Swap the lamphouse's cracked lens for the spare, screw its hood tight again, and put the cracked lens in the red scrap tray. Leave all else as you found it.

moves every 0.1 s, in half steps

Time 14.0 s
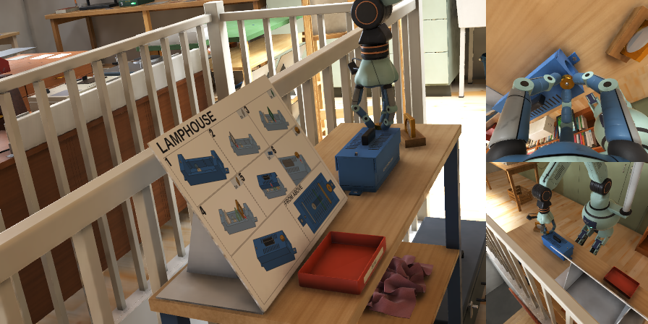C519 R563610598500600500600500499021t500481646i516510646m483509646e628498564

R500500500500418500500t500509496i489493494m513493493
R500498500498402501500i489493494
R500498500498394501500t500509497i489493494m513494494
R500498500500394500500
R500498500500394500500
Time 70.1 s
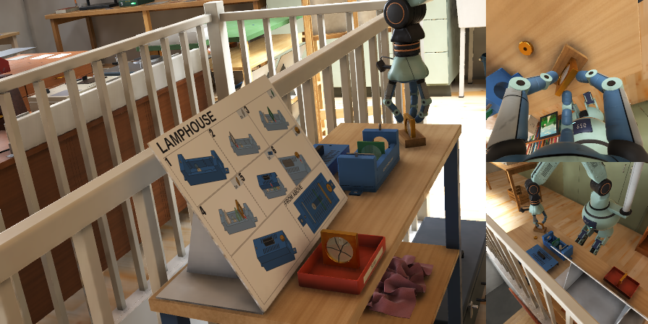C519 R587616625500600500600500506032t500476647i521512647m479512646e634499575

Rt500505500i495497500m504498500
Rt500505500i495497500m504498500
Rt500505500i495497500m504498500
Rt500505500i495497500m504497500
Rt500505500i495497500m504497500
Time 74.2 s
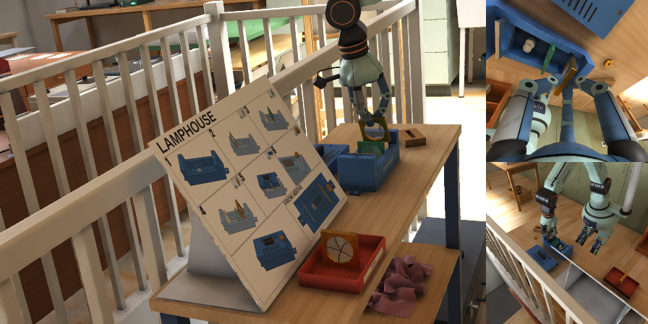C519 R557604590517598510544483588005t500485647i505505645m492506644e621502560

R498508501497494499500
R497508499497494499500
R498508497499494498500
R498506497500492500500
R497504499499494503500
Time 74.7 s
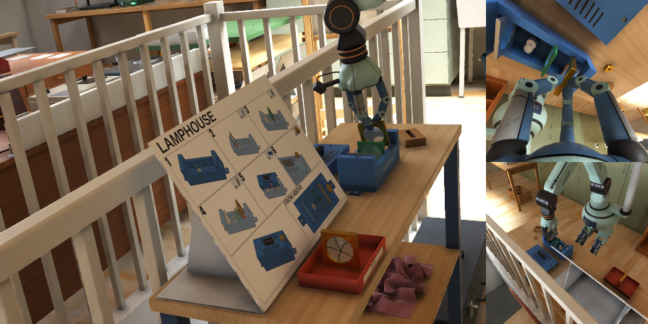C519 R557606589517598510538484591005t500485647i505505645m492505644e619503560

R501504502498496508500i495487494m505491495
R503504501497502511500
R503502498501508511500
R503502498501510511500
R505502502495506512500
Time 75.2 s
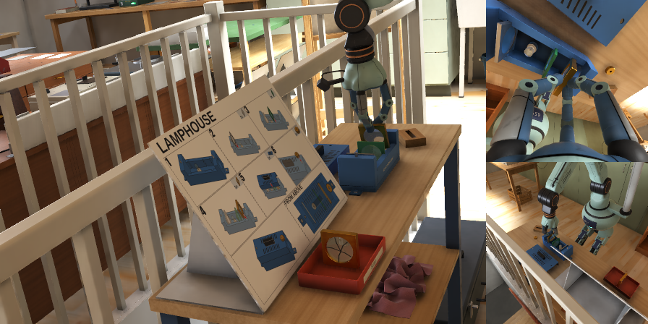C519 R557607589508599508543489590006t500485647i505505645m492505644e623500560

R507504505491504512500
R508504507490500510500t499517491i496486494m505491496
R507504508489498509500
R506506506491500508500
R504508507491500505500
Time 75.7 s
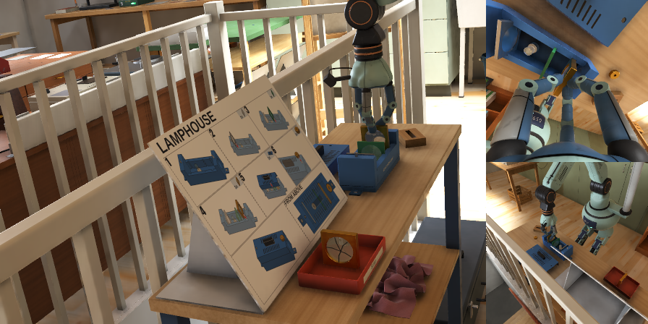C519 R559608591500600499544501590005t500485647i506505645m492505644e626499562

R503510505493500504500
R502510503495500503500
R500510500
R500512500
R500512500
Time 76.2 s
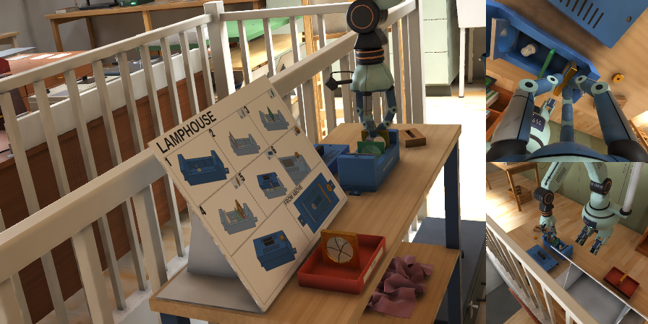C519 R559611591499600496543504590005t500485647i506505645m492505644e626499564

R500512500498500501500i497487495m504491496
R500512500
R500510500
R500510500
R500510500498500501500
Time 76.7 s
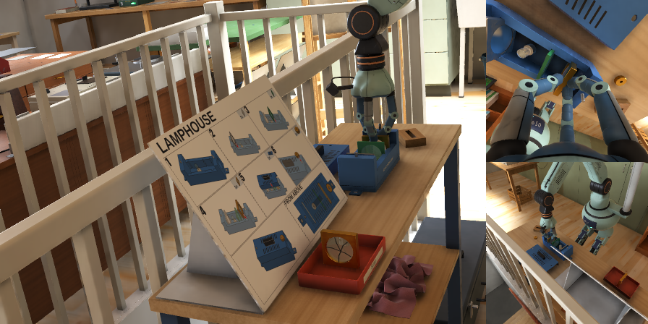C519 R559614591498600495543505590005t500485647i506505645m492505645e624501564

hold
R500500500500500500500
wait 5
Rt500512494i496494497m503495497
Rt500503499i499498500m501499500
Rt500498500i501501500m499501500
Rt500496500i504501500m497501500
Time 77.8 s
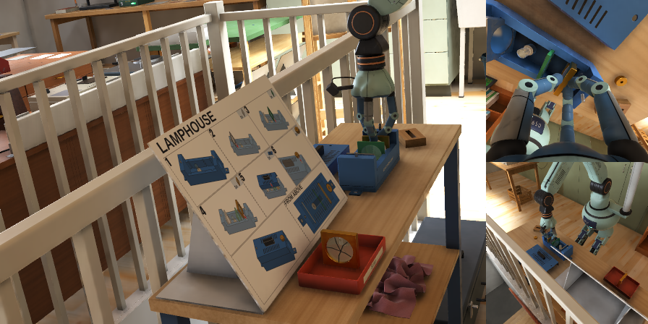C519 R560615591498600495543506590008t500483647i506506645m492506645e625501565

Rt500494499i509504500m493503500
Rt500493499i513505501m490504501
Rt500497499i514505501m491504501
Ri512505502m492504502
Ri510505502m493504502
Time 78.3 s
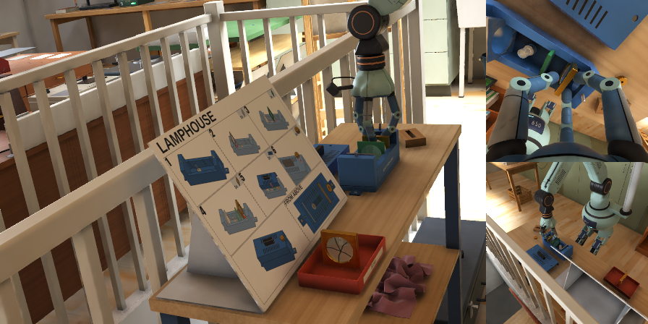C519 R559614591498600495543506590025t500477646i518509645m483509645e625500564

Rt500501501m494504502
R501500502m495504502
R500500500i503504502m497504502
R499498498i501504502m498504502
R501496497i499503501m499504501
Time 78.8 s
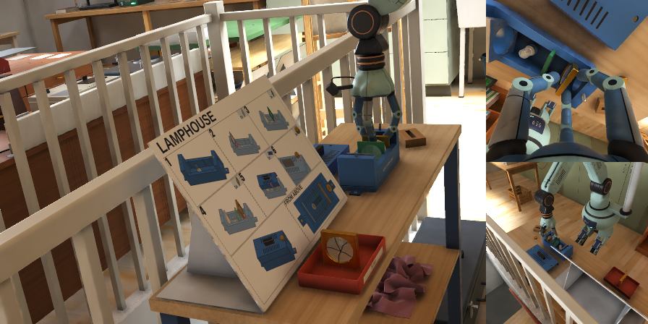C519 R559614591498600495543505590033t500478647i525512647m478511647e625500564

R502492499502500499500i498502500
R500482500505500497500i497501500m500502500
R499476498506500499500i496499500m501501500
R499476498506500499500i496497499m502498499
R500482500505500497500m503497499
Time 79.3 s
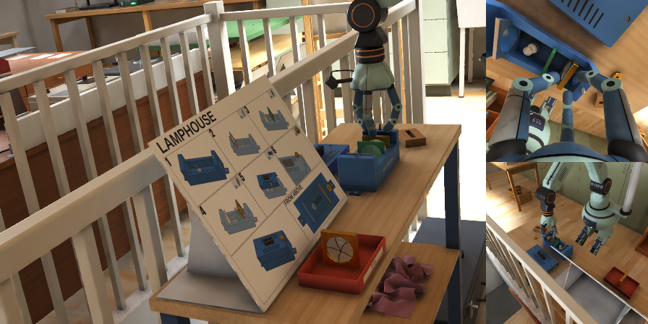C519 R559609590499600499543501590032t500478647i521513647m479514648e627498562

R500490500
R500498500
hold
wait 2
R500486500500498500500t500492500i507503500m493504500
R496472500500494500500t500486500i512507500m488507500
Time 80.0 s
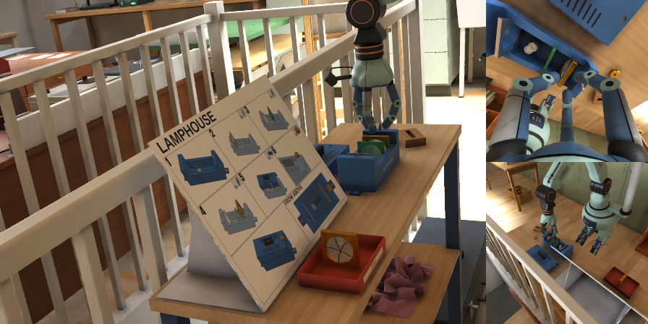C519 R559607591500600500543500590030t500477647i520512647m480512647e627498562

R482474501500480500500i511506500
R467482502500462500500
R456492504500448500500
R451496502498442501500
R449500503498440501500
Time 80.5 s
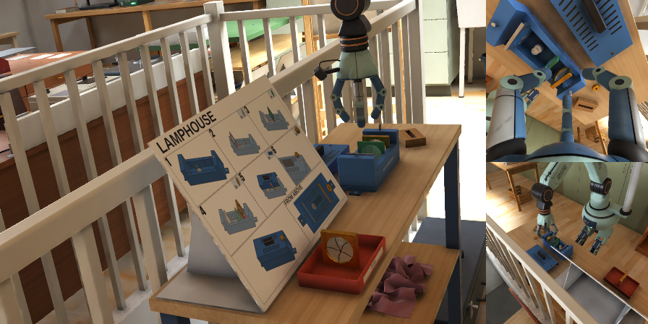C519 R550603591500600500507500600055t500464647i531518647m469518647e623501562

R447500504500438500500
R449500503500440500500
R449500503499440503500
R449502503499438503500
R452502504500440500500
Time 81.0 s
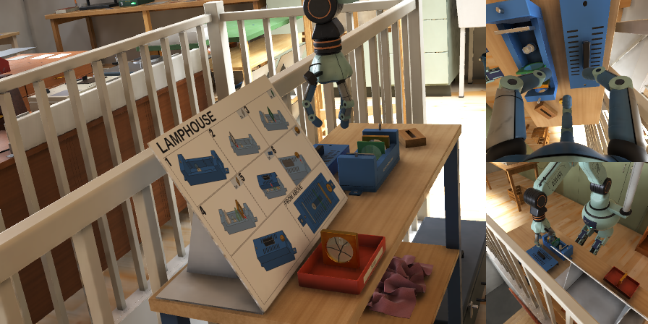C519 R536603592500600500451500587056t500464647i531518647m469518647e613510564

R452506504500442500500
R455514502499444503500
R467530502499448503500
R480544502500456500500
R489542501500470500500
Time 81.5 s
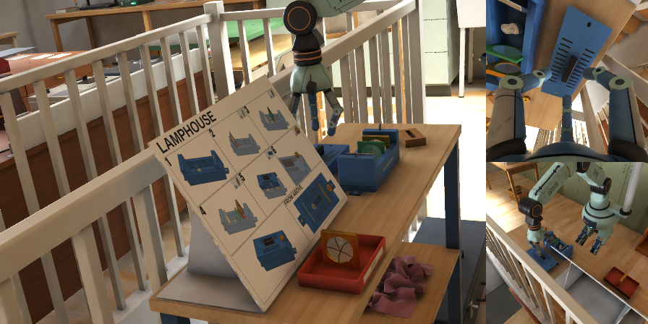C519 R526609592501600500415501553056t500464647i531518647m469518647e605520566

R496534500501482502500
R500516500501492502500
R502504499
hold
hold
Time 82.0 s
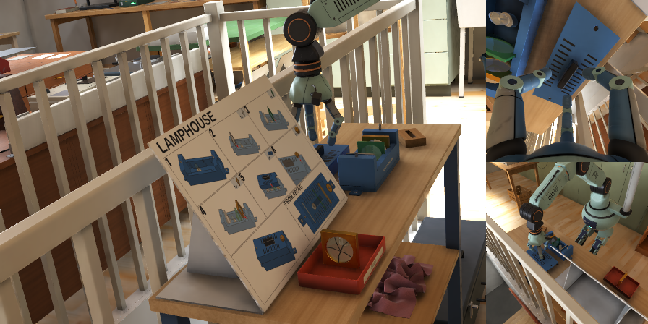C519 R526613592500600500411500545056t500464647i531518647m469518647e604521566

hold
R500508500
R500518500
R500524500
R500524500
R500522500
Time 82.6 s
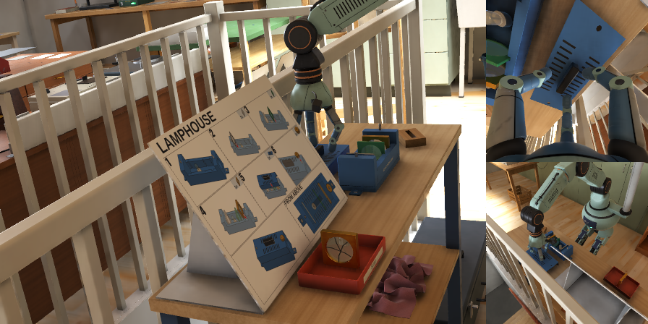C519 R526618592500600500411500545056t500464647i531518647m469518647e603523566

R500518500
R500510500
hold
hold
Rt500509500i494497501m506496500
Rt500507502i495497501m505497501
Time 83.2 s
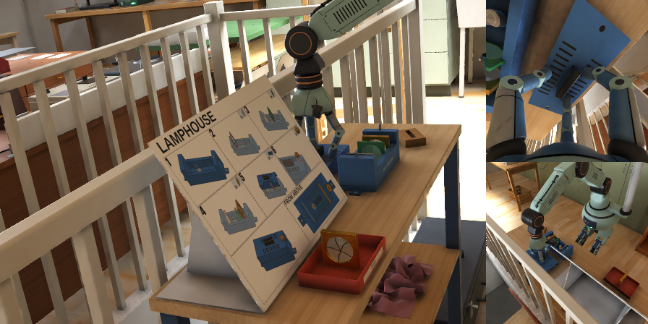C519 R526620592500600500411500545053t500466647i530517647m470518647e602524567

Rt500514497i494497500m505497500
Rt500517494i493496500m506496500
Rt500518492i493496499m507496499
Rt500514494
Rt500512495i494496499
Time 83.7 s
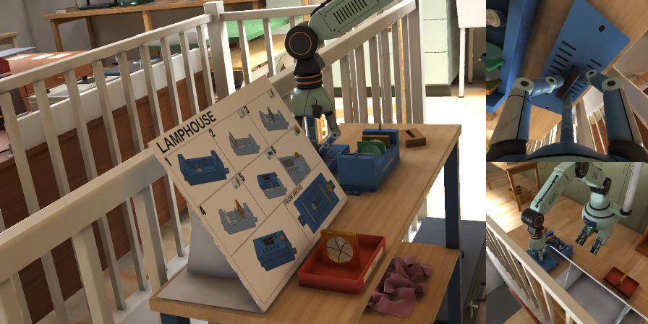C519 R526620592500600500411500545027t500487642i522513647m478513647e602524567

Rt500512495i493494498m504496499
Rt500512495i493492497m506494499
Rt500512494i493490496m505491498
Ri495488496m505489497
Rm505488496
R500498500i495488496m505488496
R500486500
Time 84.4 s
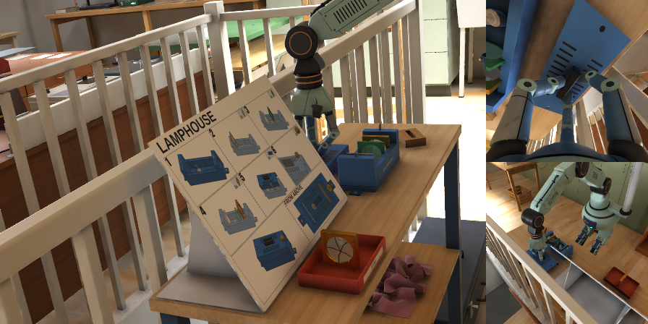C519 R526620592500600500411500545024t500489643i520513647m480513647e602524567

R500468500
R500442500
R502422499
R505408497
R514408492
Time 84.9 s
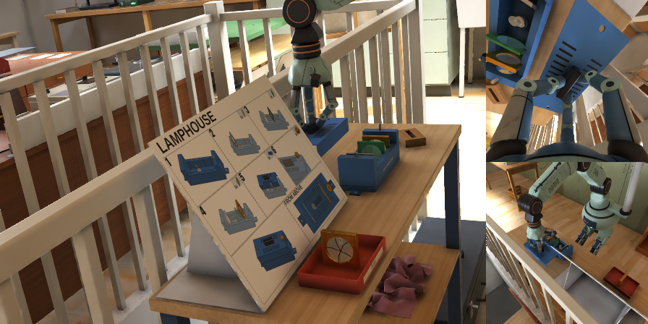C519 R527601592500600500411500545024t500489643i520513647m479513647e606518565

R541430479
R569458464
R586480454
R588496453
R579512461
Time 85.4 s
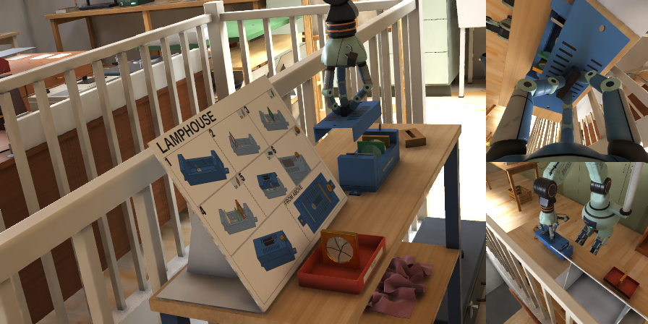C519 R546593582499600501411499545024t500489642i520513647m479513647e623500559

R563522469
R538528481
R516528491
R502516499
R500504500
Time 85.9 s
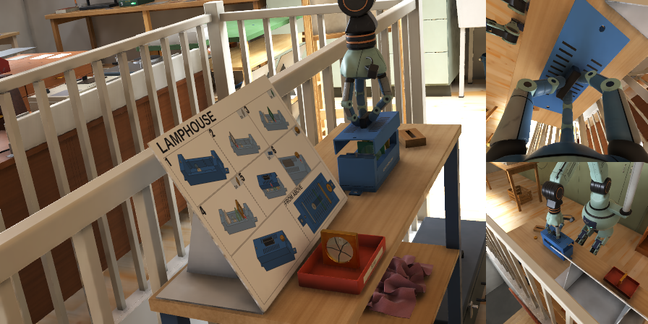C519 R553599578500600500411500545024t500489642i520513647m479513647e628496557

hold
hold
hold
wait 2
R500502500501500502500
R502506499504500507500
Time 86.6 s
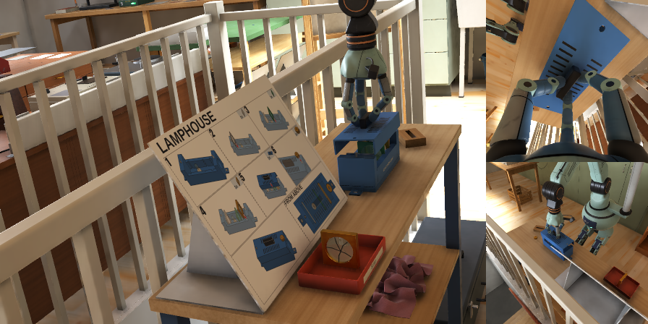C519 R553600578499600501411498545024t500489642i520513647m479513647e628496557

R503508498505500509500
R503508498
R500508500
R500510500
R500510500
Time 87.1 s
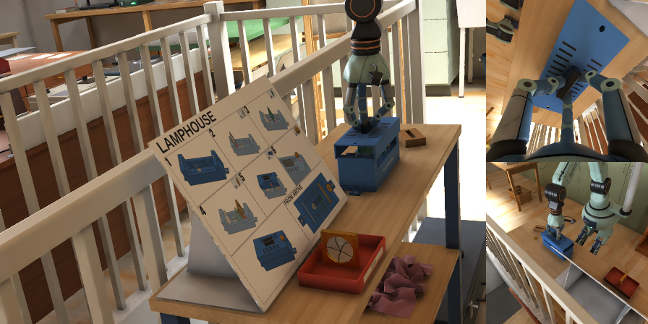C519 R554603578496600502411495545024t500489642i520513647m479513647e629495556

R500510500
R500512500
R500512500
R500510500
R500510500
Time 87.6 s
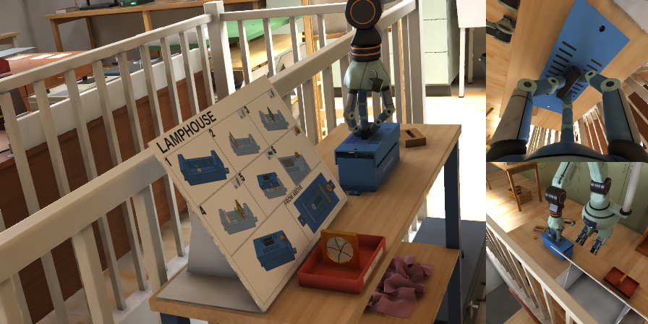C519 R553606578496600502411495545024t500489642i520513647m479513647e627496557

R500510500
R500510500
R500510500
R500510500
R500508500
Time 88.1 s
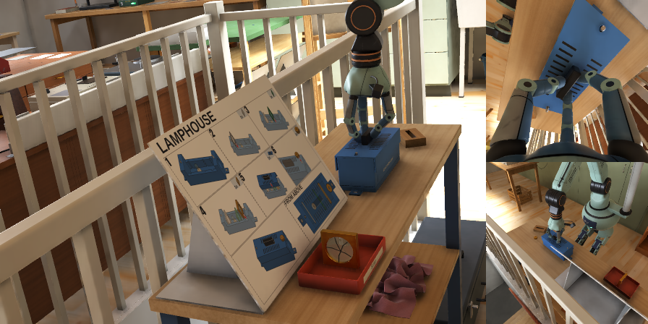C519 R553609578496600502411495545024t500489642i520513647m479513647e626497557

hold
R500498500
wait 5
R500500500t500507496i500499499m501499499
Rt500501499i500499500m500499500
Rt500498500i502501500m498501500
Rt500496501i503501500m497501500
Rt500490501i507502499m493502499
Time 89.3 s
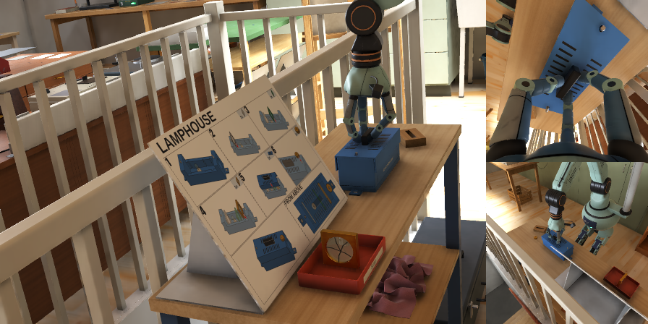C519 R553609578496600502411495545030t500486643i522515647m478515648e626497557

Rt500485502i507502499m493502499
Rt500487503i503500500m497500500
Ri500499500m500499500
R500494500
R500482500t500499501
